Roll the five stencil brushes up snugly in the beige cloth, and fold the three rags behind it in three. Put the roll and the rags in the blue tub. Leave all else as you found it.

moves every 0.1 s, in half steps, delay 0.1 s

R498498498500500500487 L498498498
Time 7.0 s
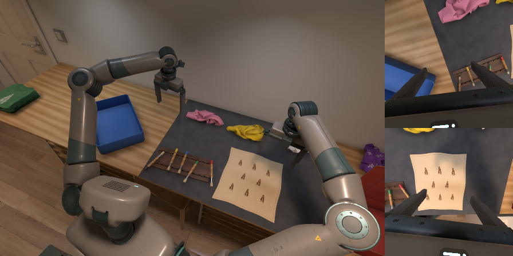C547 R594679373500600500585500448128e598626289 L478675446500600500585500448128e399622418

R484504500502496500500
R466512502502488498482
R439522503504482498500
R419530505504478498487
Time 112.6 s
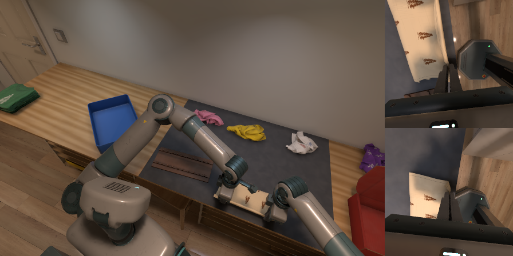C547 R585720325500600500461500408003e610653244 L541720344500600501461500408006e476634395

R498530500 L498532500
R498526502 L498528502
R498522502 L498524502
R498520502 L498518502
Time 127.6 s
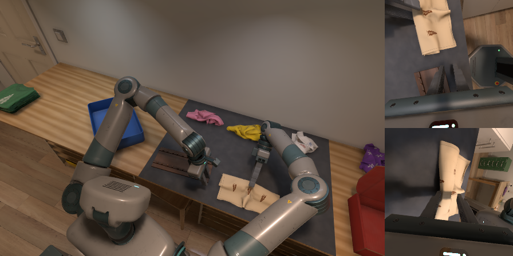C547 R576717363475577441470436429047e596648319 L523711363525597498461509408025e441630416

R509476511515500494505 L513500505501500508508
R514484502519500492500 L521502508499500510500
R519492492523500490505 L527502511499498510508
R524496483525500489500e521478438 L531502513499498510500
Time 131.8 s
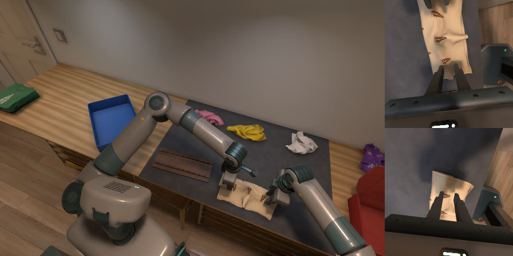C547 R590717345494599514462511408017e611652253 L552718361514599506460511409016e471636401

R459500486517500508485 L514500461506500485485
R463500490515500508500 L514500467506500485500
R467502492515498506500 L511502473506500485500
R476504495 L508506483503502488500
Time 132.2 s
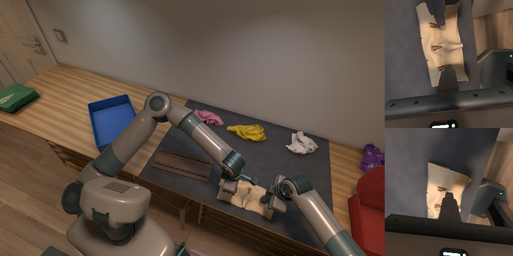C547 R584717343490597523461518409000e611656246 L555718355522597510461518410000e473632397

R484508496506500503500 L505510490
R490514499 L503514494
R494518501 L500518496
R494522501 L498520496
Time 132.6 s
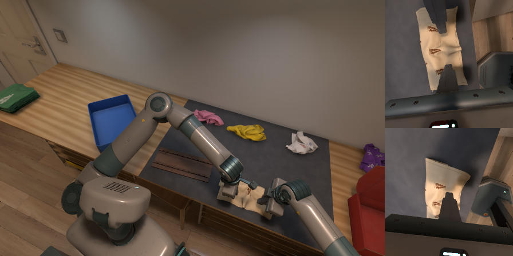C547 R581719343489596527461521410000e611659243 L557720353526596511461520410000e474632396

R494522499 L498522498
R494524499 L498522498
R494524499 L500524498
R496522500 L500522498
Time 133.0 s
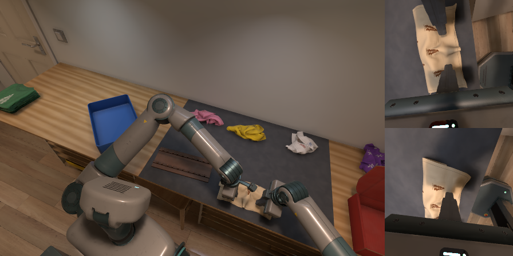C547 R581723343489596527461520410000e611660243 L557724353526596510461520410000e475634396

R496520500 L500522498
R496518500 L498518498
R496514500 L498514498
R498508498 L496508500
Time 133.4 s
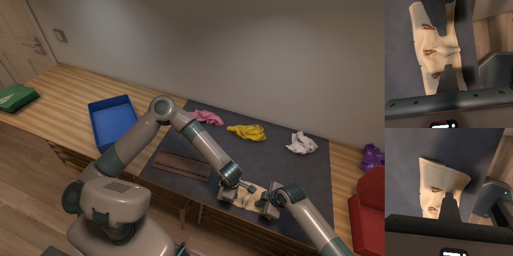C547 R581727343489596527461520410000e612662243 L557727352526596510461520410000e476636396

R500504498 L492504501e500498498
R504500496 L490502503
R507498495 L485502504
R509498495 L485502506
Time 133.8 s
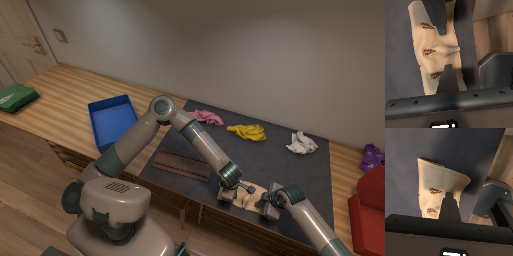C547 R581728342489596527461520410000e612662243 L557728352527596510461520410000e476636396

R509498495 L483502506
R509498495 L485500506
L485500504
R502498498
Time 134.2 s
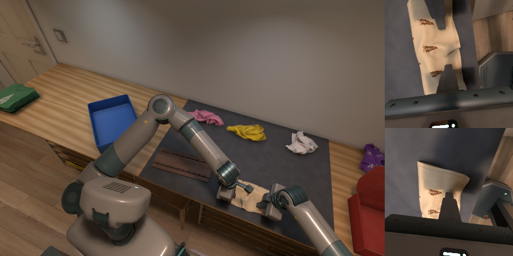C547 R583728342489596527461520410000e612663242 L555728353527596510461520410000e475635397

R500498498
hold
hold
R498498500
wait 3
R496500500
hold
hold
R498500500498500500500 L496502502498500502500
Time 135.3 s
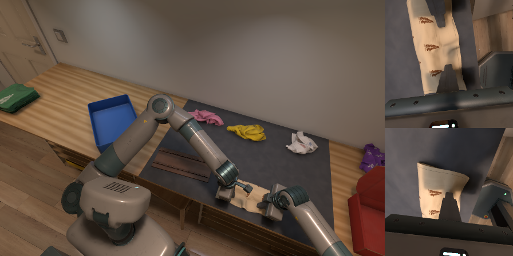C547 R583728341489596527461520410000e612664241 L554728353526596510461520410000e474635398

R498502500496500502510 L494504501496500502510
R500502502492500503508 L495504506492500503508
R502504502489500505500e501480526 L494506503489500505500
R503502506489500505506 L497504510489500505506
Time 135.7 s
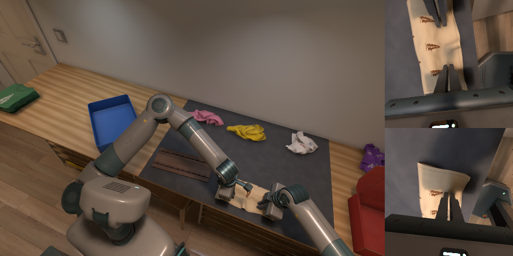C547 R584728342488596524461518410006e612663243 L554728354526596508461518410005e474636399

R505502509489500505510 L499504512491500505510
R503502506492500503500 L499504512493500505500
R504502504494500501504 L499504508496500504504
R503502506496500502500 L499504508496500504500
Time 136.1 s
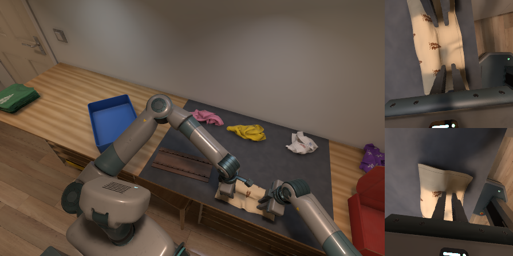C547 R584728343485597519461512409020e612659247 L555728355523597503461512409019e473639402

R501502506496500502504 L499504508498500502505
R503502506 L499504508498500502500
R501502506498500500503 L499504508498500502503
R503502506498500500500
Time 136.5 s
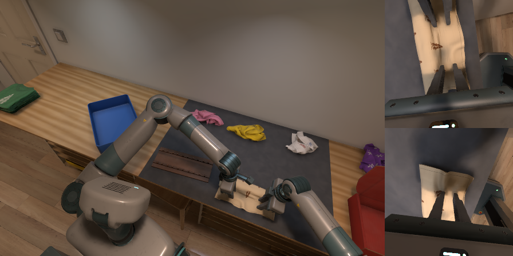C547 R585728344484597517461509409027e612658249 L555728356522597500461509408027e472641403

R501502506 L499504508
R501502506
hold
hold
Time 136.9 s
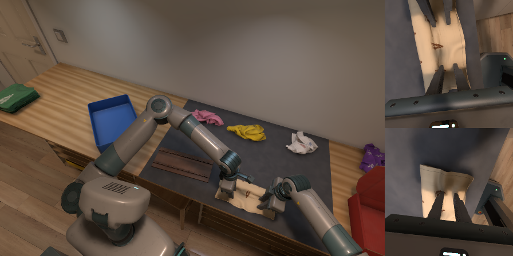C547 R585728344484598515461508408028e612658251 L555728356522598499461508408027e472642404

hold
R500500502504500496500 L499502506506500499500
R500500502508500497504 L499502506508500497504
R500498504508500497500 L499500506508500497500
R502500504506500497505 L499502506506500497507
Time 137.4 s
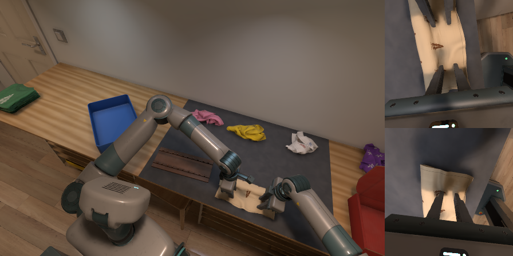C547 R585728344485597517461510408031e612658250 L555728357522597501461510409031e472641403

R501500506502500498500 L499502506
R501502506500500500504 L499502506500500500504
L499502508
R501502506500500500504 L499504508498500502504
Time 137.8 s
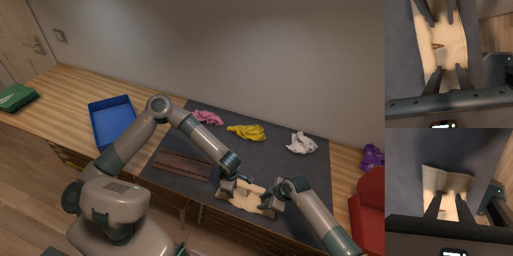C547 R585728345485597518461511409039e612658250 L555728358523597502461511409039e472640403

R501502508500500500500 L499504508
L499504508
R501502506500500500500
hold
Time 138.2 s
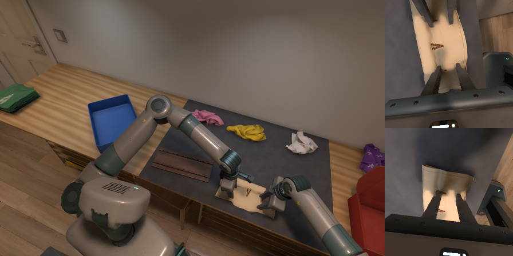C547 R586728346485597517461510408042e612658251 L556728358522597501461510409042e472641404

L499502506
hold
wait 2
R500498500498500500500 L498498504500500500500
R500492500498500500497 L498494502498500502497
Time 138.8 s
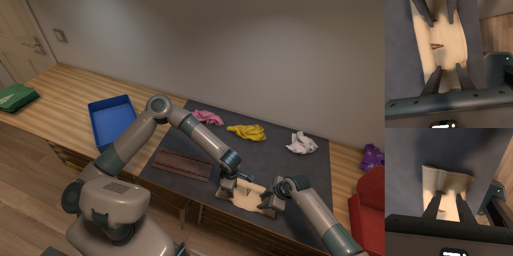C547 R586728346485597517461510408042e612658251 L556728358522597501461510409042e472642404

R500486500496500502500 L496488502
R498482498 L496482500498500502500
R497478494496500502500 L494478497498500502500
R497478492496500500500 L492480495496500502500
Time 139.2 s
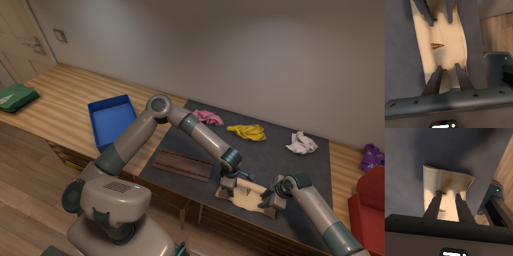C547 R586726346484597516461508408039e612657252 L556727359521598500461508408039e471641404

R499482488494500497500 L487484493497500506500
R502488482493500493500 L481488490499500510500
R505492474491500491500 L473490485501500512500e510488485
R505492468489500491500 L468492480500498514500
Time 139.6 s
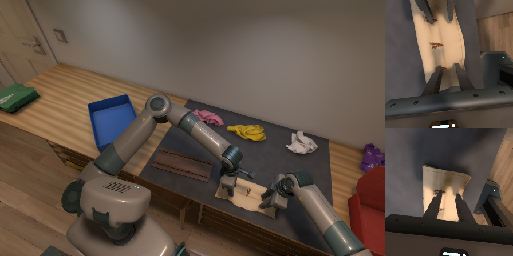C547 R586724344485598513461506408039e612656252 L554724358519598498460506408039e471641404

R504494464489502489500 L466494478500498514500
R504494464489502489500 L466494478500500514500
R504494466489500489500 L468496480500500516500
R505496470489500491497 L472496483500500514500
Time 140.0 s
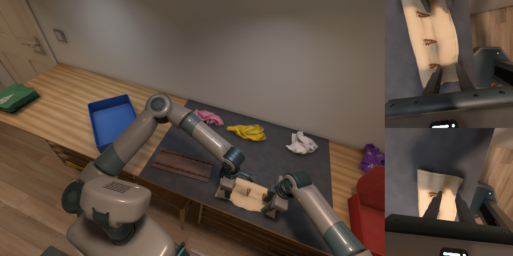C547 R588723339491599507461503408039e612655251 L550723355511599499461503408039e472638402

R502500478491500491500 L479500490501500512500
R502504486493500491500 L485504494501500510497
R501508492495500493500 L488508499501500508500
R500510496497500494500 L490512499501500506500
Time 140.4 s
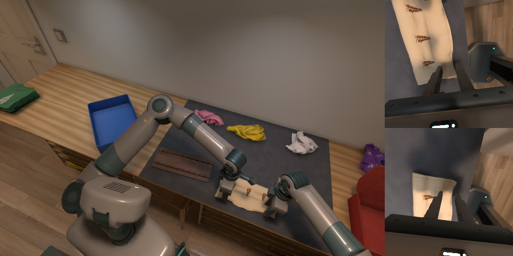C547 R589723335496600502461500408036e611654251 L546723353504600499461500408036e474638400

R500512496497500494500 L492512499503500506500
R500510496 L494510499
R498506496498500496500 L496506498
R498502498
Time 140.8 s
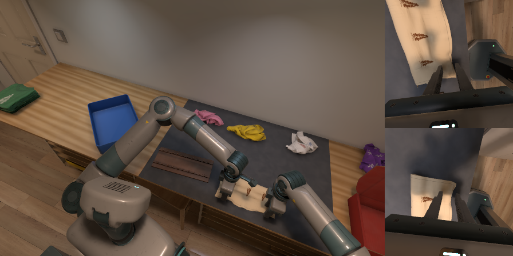C547 R589725335499600500461500408036e611654253 L545725353500600500461500408036e476639399

hold
hold
R498502502 L496502500
R498506502 L496508500
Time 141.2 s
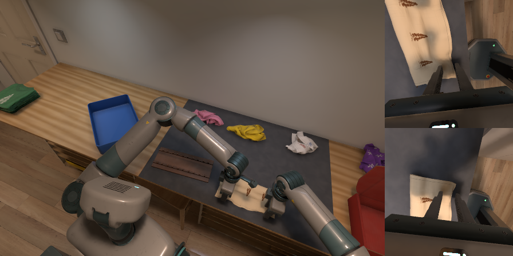C547 R589726335500600500461500408036e611654253 L545726352500600500461500408036e476640399

R500512502e499496506 L496514500
R500514504e501500506 L498516500
R500514504e501500508 L498516500
R498514504 L498514500
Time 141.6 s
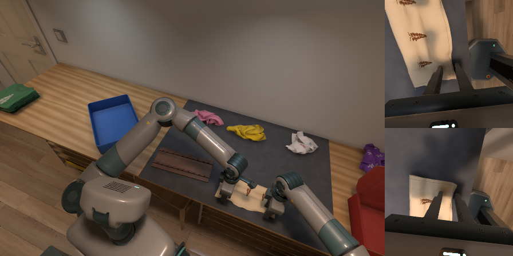C547 R589728335500600500461500408036e612653253 L545728353500600500461500408036e477641399

hold
L496504500
hold
hold
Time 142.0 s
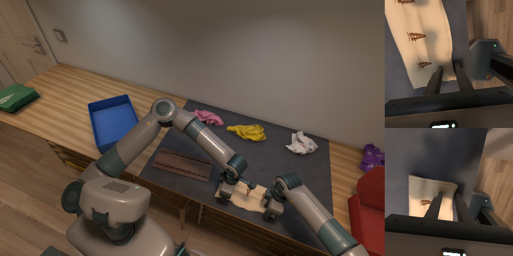C547 R590729336500600500461500408036e612654254 L545729353500600501461501408036e477641399

R500500502500500500493 L498504502500500502493
R499500506500500500487 L499504506500500502487
R501500508 L499504508
R501500508500500500494 L499504506500500500493
R501502508 L501504508
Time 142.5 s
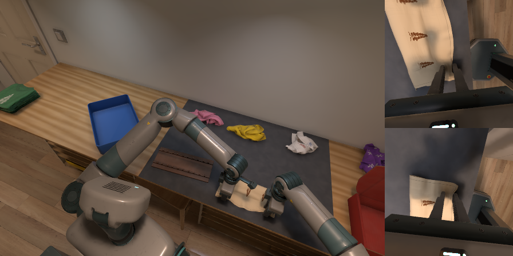C547 R590729336500600500461500408023e612654255 L545729353500600501461501408023e477641399

R501502508500500500494 L501504508500500500494
R503500510 L501504510
R503500510500500500495 L501504510500500502495
R503502510500500500495 L503504512500500502495
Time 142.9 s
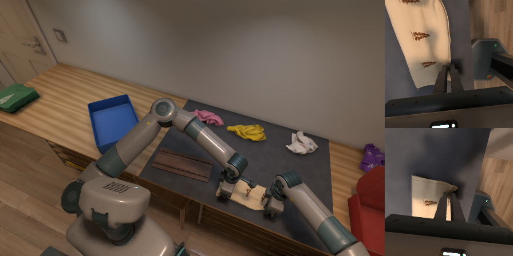C547 R590729337500600500461500408010e612653256 L546729354500600501460501408009e477642399

R501502508 L501504512
hold
hold
hold
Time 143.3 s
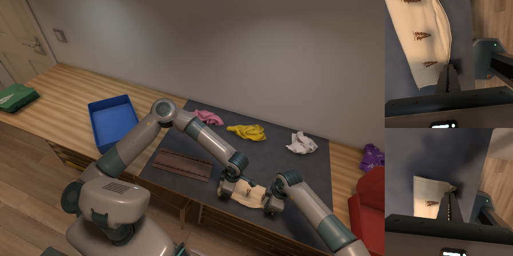C547 R591729338500600500461500408003e612653257 L546729355499600500460500408003e477643400

L499504506
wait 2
R500490504 L501494508e498492496
R500478504 L501482510
R500464504 L503466510
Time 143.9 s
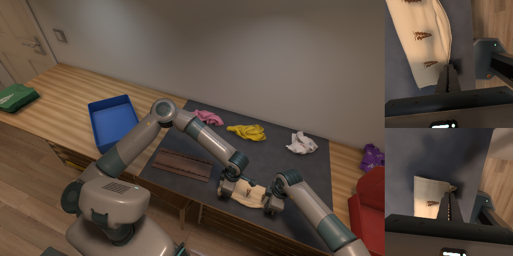C547 R591729339500600500461500408003e612653257 L546729356499600500460500408003e477643400

R498450502 L501450506
R498444502 L501444506
R500442504 L501442510
R503442510e491470509 L504442515
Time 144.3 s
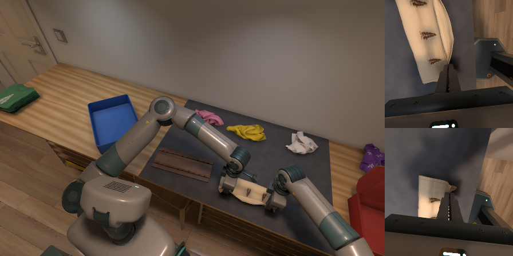C547 R591722340500600500461500408003e611651257 L547723357499600501461500408003e476639399

R504440517 L506440521
R508436523 L508438523e491478493
R507436525 L509436527e491478493
R511436529 L511438527e493480493
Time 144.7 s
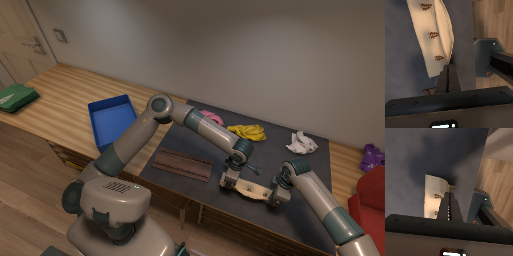C547 R592713342500600500461500408003e610646259 L548713360499600501460500408003e474636399

R511440531 L513440532e497486494
R514446538 L514446536e499490494
R515452544 L516452542
R517458548 L517458546
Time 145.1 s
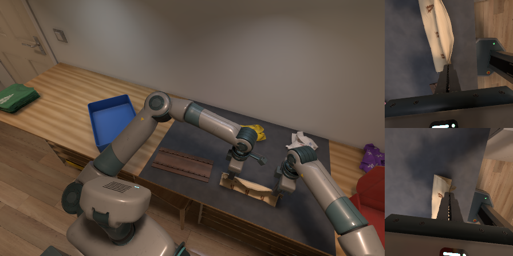C547 R594704347500600500461500408003e608641263 L551704365499600500460500408003e473632397

R519462550 L519462550
R520466553 L520466553
R520472553 L520472553
R522482555 L522482555
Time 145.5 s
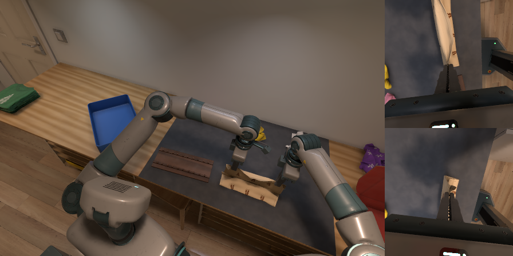C547 R598697355500600500461500408003e606637271 L554698373499600500460500408003e473632397

R522492557 L522494557e515516496
R524500559 L524502561e517518494
R524504561 L524506561
R524508561e489500563 L524508561
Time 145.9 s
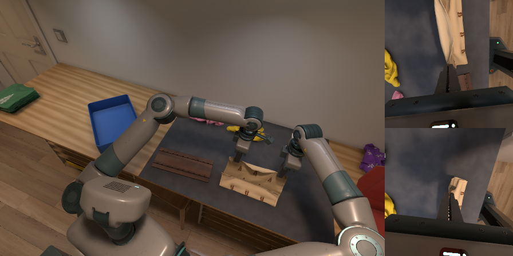C547 R602696364500600500461499408003e605636280 L558696383499600500460500408003e475634396

R524510561e489502565 L522510561
R524518561e489508565 L522520561
R524530561e491516565 L524528561
R524540559 L524540561
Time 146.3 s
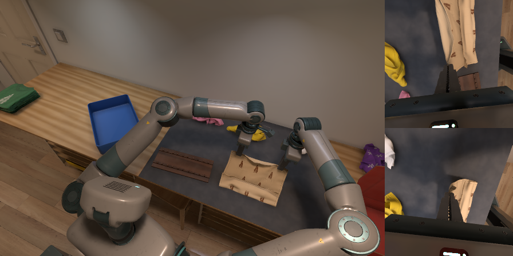C547 R606698374500600499461499408003e603636290 L562698392499600500460500408003e478638396

R524548559 L522548559
R522552555 L520552555
R520552553 L518554552
R517554544 L515554544
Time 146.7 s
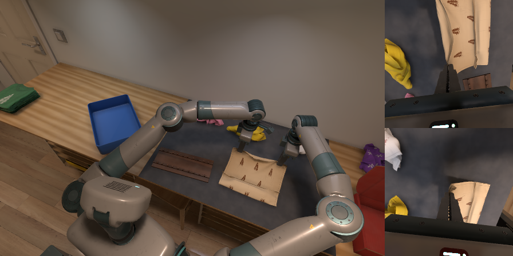C547 R610705384500600499461499408003e602640299 L567705402498600500460500408003e482646396

R514554536 L512554538
R511556531 L511556531
R509556527 L509556529
R507556525 L507558525
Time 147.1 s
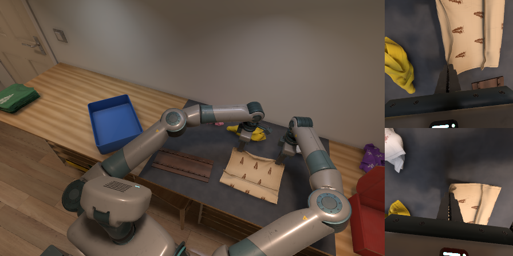C547 R613714391500600500461500408003e602645306 L569714409499600500460500408003e486653396

R508552523 L506554523
R506546521 L504548519
R504538517e495522528 L502538516e515528490
R503524510 L501524510
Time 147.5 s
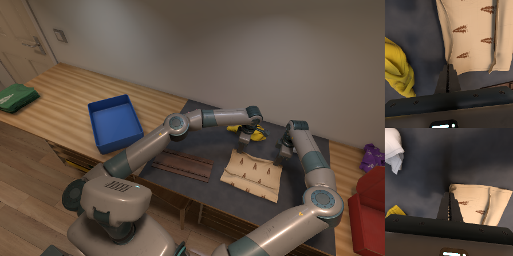C547 R615723395500600500461500408003e601650310 L571724413499600500460500408003e488660396

hold
hold
hold
hold
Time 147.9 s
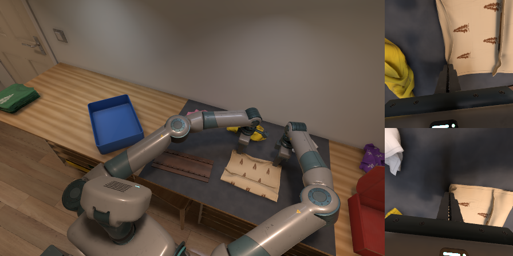C547 R615727396500600500461500408003e601651312 L572727414499600501460500408003e489661395

hold
hold
L494498499
hold
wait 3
